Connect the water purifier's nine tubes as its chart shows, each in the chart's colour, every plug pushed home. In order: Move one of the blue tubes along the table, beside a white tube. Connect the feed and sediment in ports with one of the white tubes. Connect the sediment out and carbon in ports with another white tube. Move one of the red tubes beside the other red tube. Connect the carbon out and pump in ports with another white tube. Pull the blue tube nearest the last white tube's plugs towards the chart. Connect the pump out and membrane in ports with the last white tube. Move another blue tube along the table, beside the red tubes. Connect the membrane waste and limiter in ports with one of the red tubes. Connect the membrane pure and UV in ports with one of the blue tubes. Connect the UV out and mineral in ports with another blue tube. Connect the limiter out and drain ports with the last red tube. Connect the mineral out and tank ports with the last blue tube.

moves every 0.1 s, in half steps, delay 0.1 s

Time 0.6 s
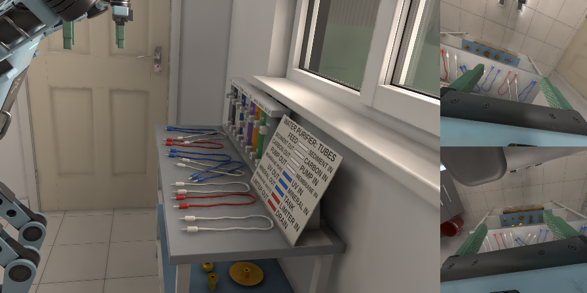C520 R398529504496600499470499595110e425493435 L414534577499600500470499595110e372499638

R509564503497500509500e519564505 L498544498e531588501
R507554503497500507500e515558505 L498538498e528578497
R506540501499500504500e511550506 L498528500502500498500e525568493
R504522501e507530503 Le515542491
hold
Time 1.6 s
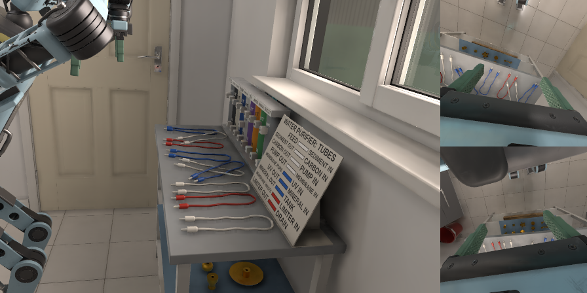C520 R400545505490599498470499595110e430511437 L413544577500600501470499595110e381524637

L504502499500500498500
L509502496497500496500
L515504495497500492500
L519504494496502489500e496498503
L525504493495502485500e493494505
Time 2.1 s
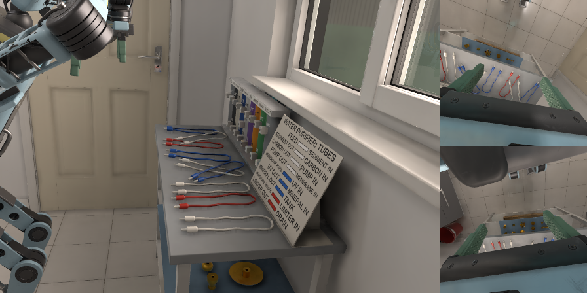C520 R400545505489599498470499595110e430511437 L416545576504600499471502596110e381525637

L531504492495502483500e495498505
L539504493494504481500e493500507
L545504492494506477500e493502507
L552500493495506470500e491498508
L553496492496508468500e492502510
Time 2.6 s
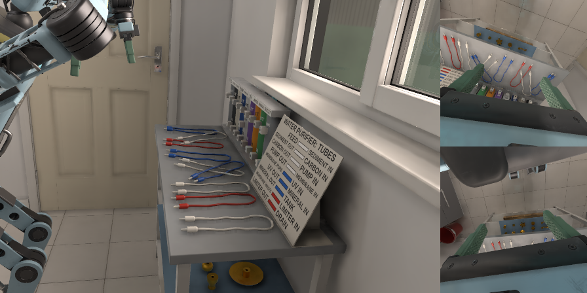C520 R400545505489599498470499595110e430511437 L426546574522597493476513596110e380524639

L558492494496512466500e492502510
L564488494497514462500e490500510
L566482496498514458500e486498513
L566474496502516455500e486498513
L564466496506520452500e488498510
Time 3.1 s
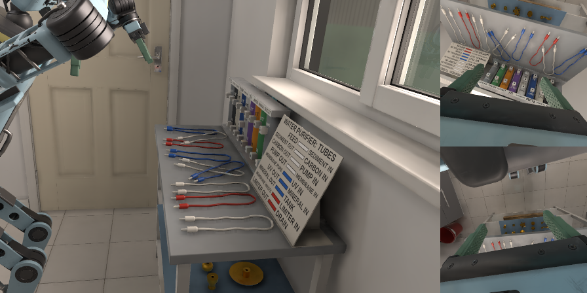C520 R400544505490599498470499595110e430511437 L443542572553584486494521598110e377524641

L564460494509522448500e486500513
L560454495512524445500e486502513
L552448493516528444500e484500513
L543442490520530442500e484502513
L534436488525532438500e481500516
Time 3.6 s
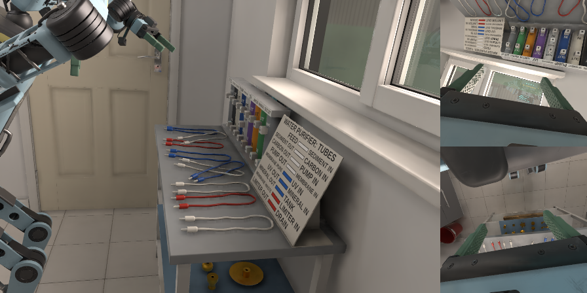C520 R400545505489599498470499595110e430511437 L458530570582552476525505597110e374524645

L523436482531534437500e482504515
L508436478535534437500e481502516
L495440474541536436500e479502516
L480442471547536433500e479504516
L468452467553536431500e477502516
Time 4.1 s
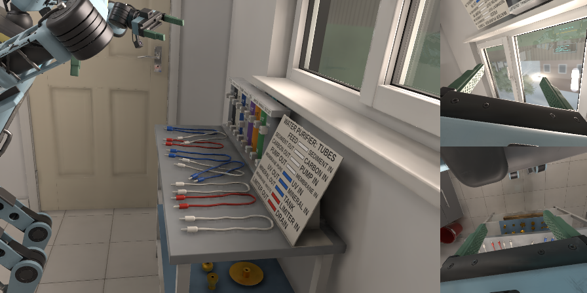C520 R400545505489599498470499595110e430511437 L461514564589510456543454578110e369524649

L455462465556536429500e473502519
L443478464560536428500e475504517
L434494463566536429500
L429514466568534429500
L426530473570534428500
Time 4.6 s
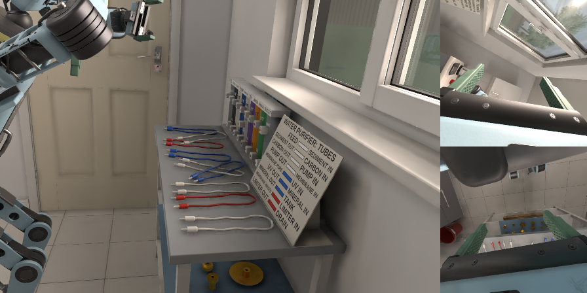C520 R400545505489599498470499595110e430511437 L446507554567489426510403524110e362524653

L427550481571534432500
L429564491571534434500
L433582500572534436500e474506513
L437594513572536440500e474508513
L444604528574536446500e474510513
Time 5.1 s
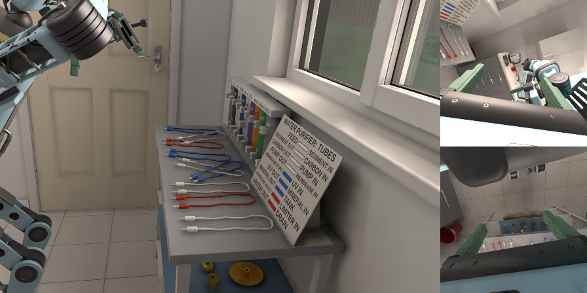C520 R400545505489599498470499595110e430511437 L427525552537512408447421469110e354525657

L451608542574536450500
L457610555573536454500
L464606568572536460500
L470602579571536467500
L473594588570536471500
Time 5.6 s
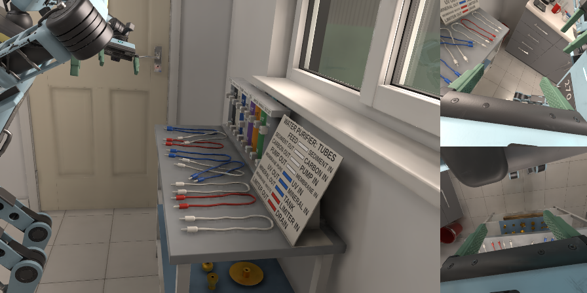C520 R400545505489599498470499595110e430511437 L415554567522558422410481460110e346527661

L477586598567534476500
L480576601566532482500
L481566605563530487500
L482554605559526491500
L484542604556524494500
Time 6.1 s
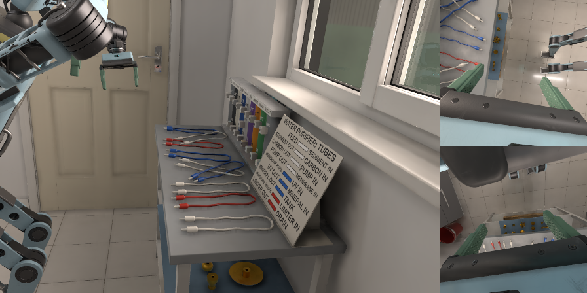C520 R400545505489599498470499595110e430511437 L409575594518590461402516491110e339528663

L484532601554522496500
L483524595549518501500
L484516588545516504500
L484508582542514505500
L485504574537512503500
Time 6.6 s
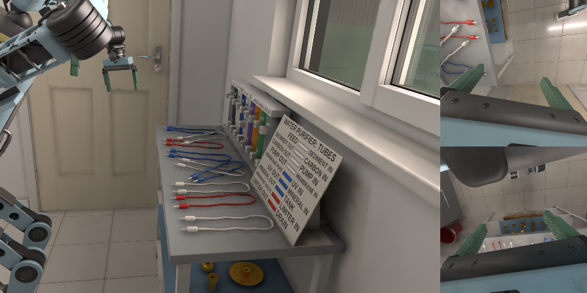C520 R400545505489599498470499595110e430511437 L405582620516599502403515518110e334529664

L486500566533510504500
L486498557529508505500
L486496547523504506500
L487494539519504507500
L490496532517504505500
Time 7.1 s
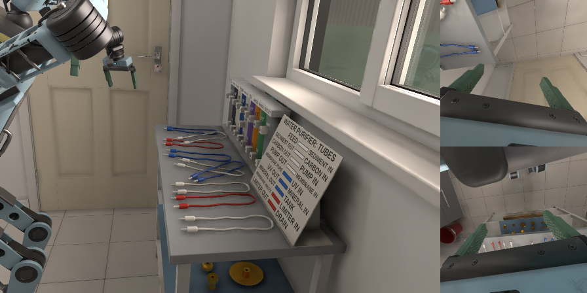C520 R400545505489599498470499595110e430511437 L401581636513595527404505529110e331531665

L492498524513502504500
L495498515509500503500
L497498509504500501500
hold
hold
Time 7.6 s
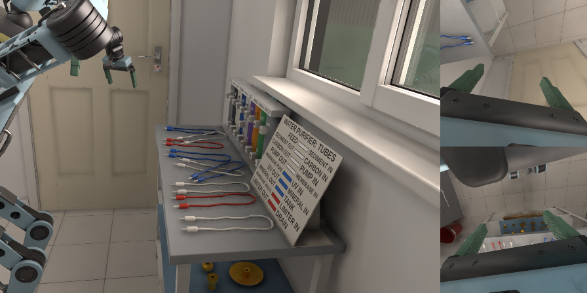C520 R400545505489599498470499595110e430511437 L400580641511593536405500530110e330531665

hold
B501501500
B503505499
B507509498
B510513497
B513517496
B516521495
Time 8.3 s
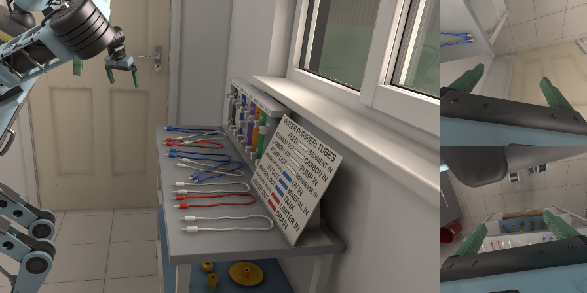C520 R401545508490599498471499596110e431511440 L402580645512593536405500531110e332531669

B519525494
B521528494
B523530493
B524532493
B526535492
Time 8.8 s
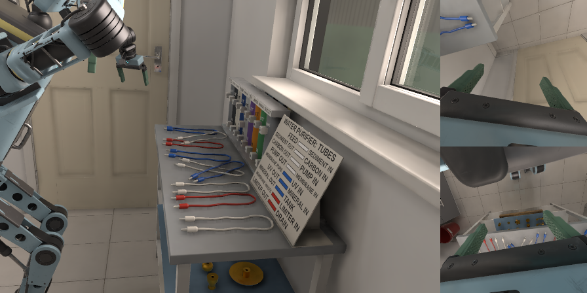C520 R407545523489599498473499596110e436511454 L411580659512593535406500533110e341531685

B527536492
B528537492
B529538492
B529538491
B529538491
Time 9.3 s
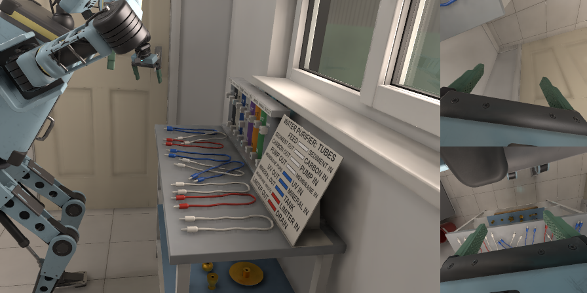C520 R416545544489599498476499597110e442511474 L423580680513593535407500536110e355531708

B528537492
B527535492
B525533492
B523531493
B521529494
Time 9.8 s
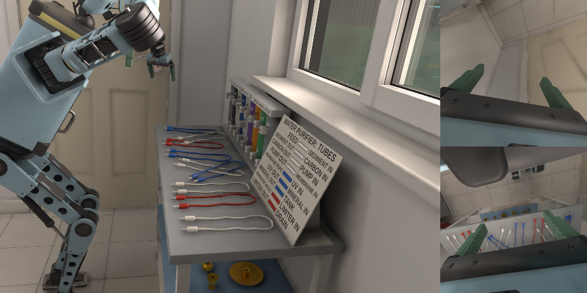C520 R425545564489599498479499598110e449511493 L437581700514593534408500539110e370531730

B520526494
B517522495
B514518496
B511514497
B508511497
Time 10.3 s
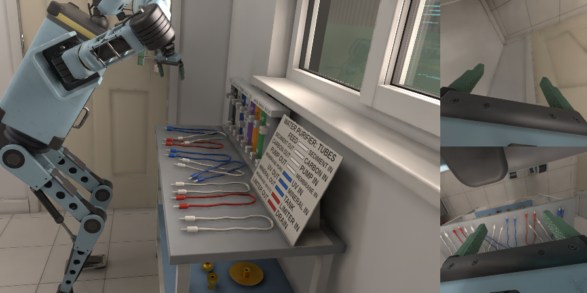C520 R432545578489599499481499598110e454511507 L447581713515593534409500541110e379531744

B505507498
hold
L500498498
hold
hold
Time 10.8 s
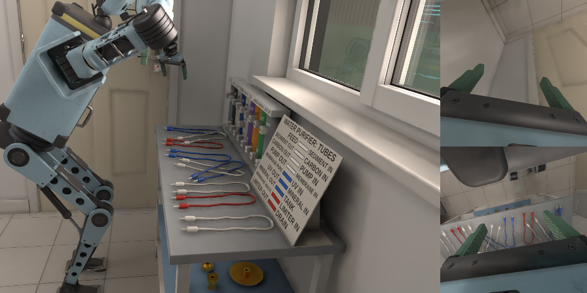C520 R433545581489599499481499598110e455511510 L449580716515593534409500541110e382531748

hold
R504508511500500498460 L500500500500500500460
R508520523501502496460 L500500500500500500460
R515536540501504492460 L500500500500500500460
R523552559502504489471 L500500500500500500460
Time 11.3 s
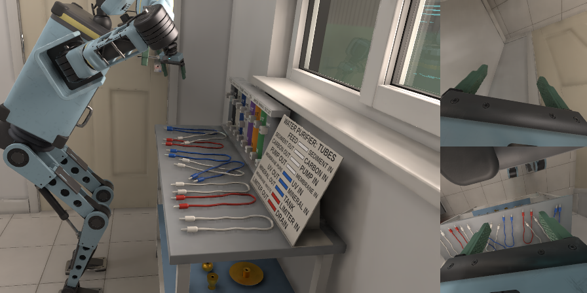C520 R434546583491600499482499598087e457511512 L449580716515593534409500541090e382531748

R530566576503506485500e526508566 L500500500500500500460
R534574585503508483500e525506579 L500500500500500500467
R537576589503508481500e524510585
R537578591503506481500e521516592
R535578591503506481500e517520592
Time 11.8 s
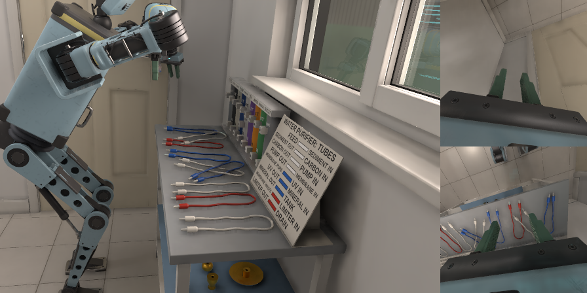C520 R443564603504600500488500599058e464513530 L449580716515593534409500541028e382531748

R535578591503508481500e511524596
R535578591503508481500e507526592
R534580587503506481500e500528591
R527580580503504483500
R519582572502504487500
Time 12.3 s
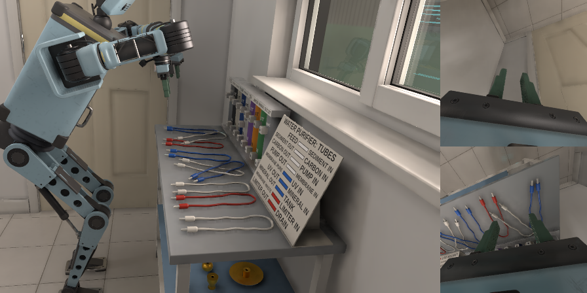C520 R452585628520598500495501600058e466520556 L449580716515593534409500541028e382531748

R509584559
R501584551501502496500
R495578542
R494566532
R496546523
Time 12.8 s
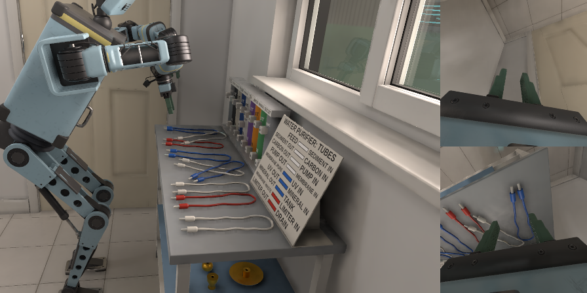C520 R454607643525597500498501600058e465533574 L449580716515593534409500541028e382531748

R499528514
R499514506502498500500
hold
hold
hold
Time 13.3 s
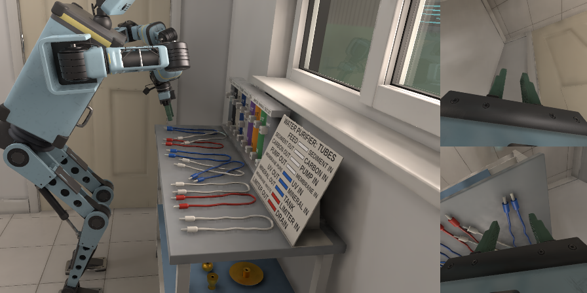C520 R454615647526597501497500600058e464538578 L449580716515593534409500541028e382531748

R500510500
R500524498
R499540496500502500500
R497552496
R497552496
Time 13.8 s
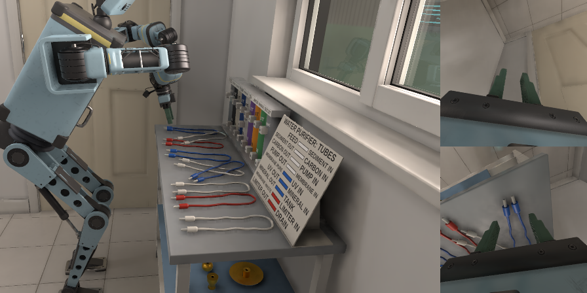C520 R454620646526597501498500600058e464541578 L449580716515593534409500541028e382531748

R498546498
R500530500
R500518500
R500520500 L502502502
R500520500498500500500
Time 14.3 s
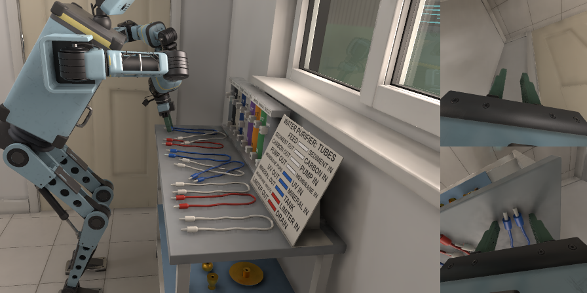C520 R453628646526596501498499600058e463546579 L449580716515593534409500541028e382531748

hold
hold
R500520500498500500460
R500520500498500500460
R500520498498500502460
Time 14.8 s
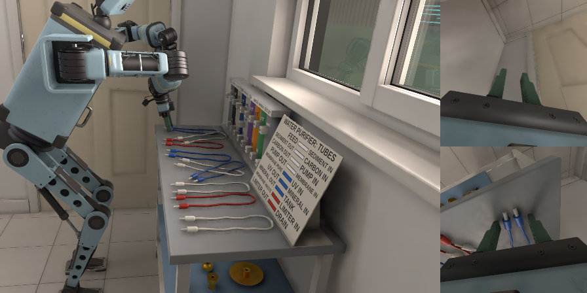C520 R453628646527596501498499600047e463546579 L449580716515593534409500541028e382531748

R501520494498500502462
hold
hold
hold
hold
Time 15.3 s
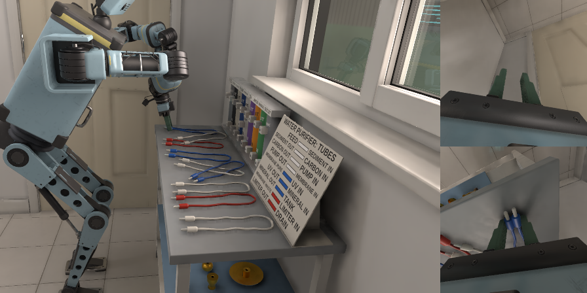C520 R453628647526596501498499600028e463546580 L449580716515593534409500541028e382531748

hold
hold
hold
hold
hold
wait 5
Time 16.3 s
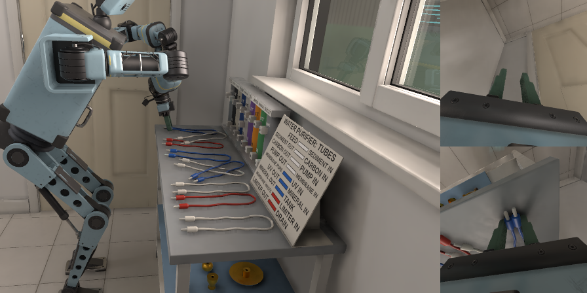C520 R453628647526596501498499600028e463546580 L449580716515593534409500541028e382531748

hold
hold
hold
hold
hold
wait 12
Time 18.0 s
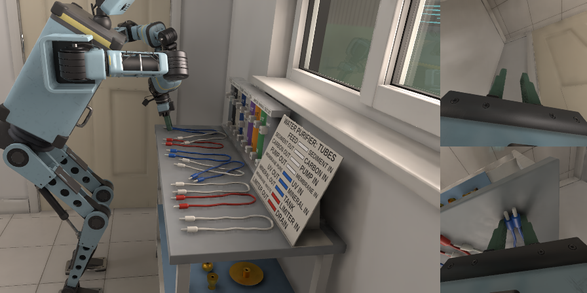C520 R453628647526596501498499600028e463546579 L449580716515593534409500541028e382531748

hold
hold
hold
hold
hold
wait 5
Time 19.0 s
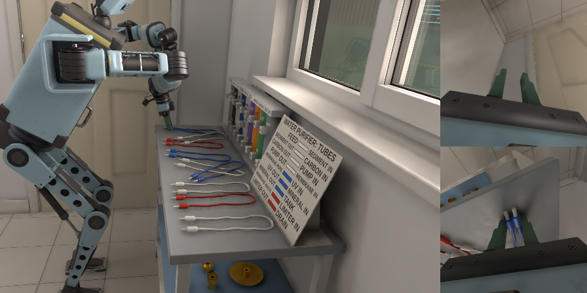C520 R453628647526596501498499600028e463546580 L449580716515593534409500541028e382531748

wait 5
R501518494
R497514494 L502502500500498500500
R493506493 L502502498500496500500
R482490493e498486502 L503502493502492500500
R475470494e497472505 L502502489502490500500
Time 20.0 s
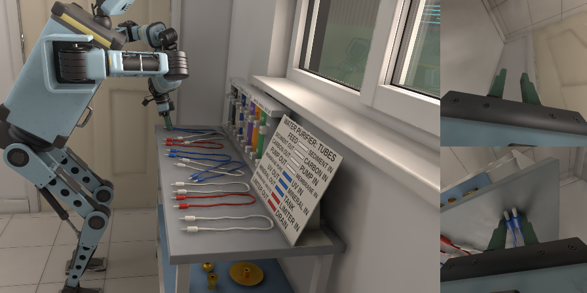C520 R453628646527596501498499600028e463546580 L449580716515593534408500540028e383531748

R471446497e498462500 L502502487502486500500
R472434493 L502504489502484500500
R481426483 L504502487502484500500
R491422471 L503502485502484500500
R505426450498498500500 L505504485504484499500
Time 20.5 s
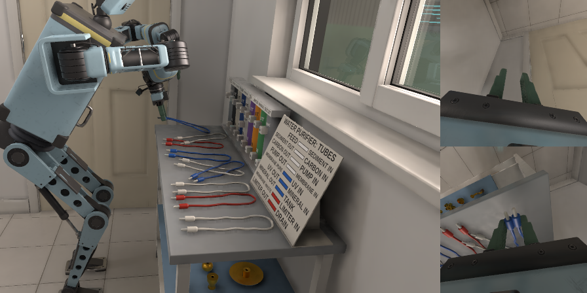C520 R446614644526597501498500600028e463536578 L450581713511592538404500528028e388529746

R520430429498496500500 L504504487504484499500
R533436411498496500500 L504504487502486500500
R540440397500494500500 L503502485502484500500
R543450391500494502500 L503502485502484500500
R542462387498496502500 L503502485504484499500
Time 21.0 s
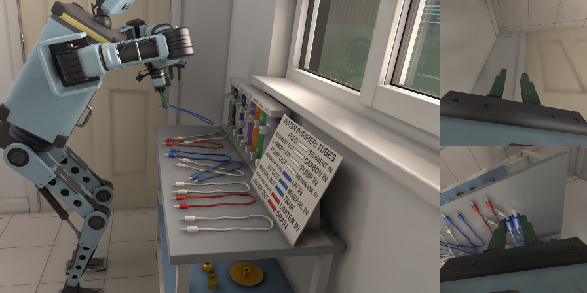C520 R451595624526596502494500600028e468524555 L451582709505591542401500513028e395527743

R538476383498496500500e487486364 L504504487504484499500
R537486377 L504504487502484502500
R534494376498498500500 L504504487502484502500
R536500374498498500500 L503502485502484500500
R534502376498498500500e438524359 L504504487502484500500
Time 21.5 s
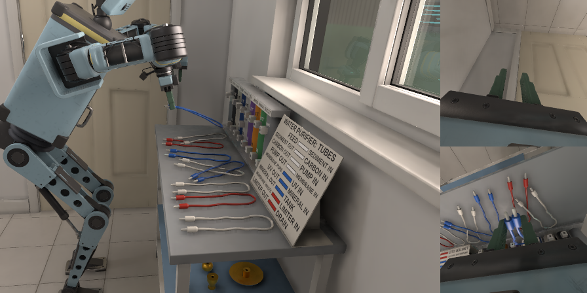C520 R461589591526596503490499600028e463522516 L452582706499590545400500498028e402526739

R534500376498498500500e421526366 L504504487502484502500e524488486
R534500376498498500500e410534376 L501504486504486501500e521482484
R534500374498498500500e400542388 L504502487504484499500e521482482
R534500374500498500500e395546403 L504502487502484500500e519486482
R534500374500498500500e394546420 L504502487502484502500e521490482
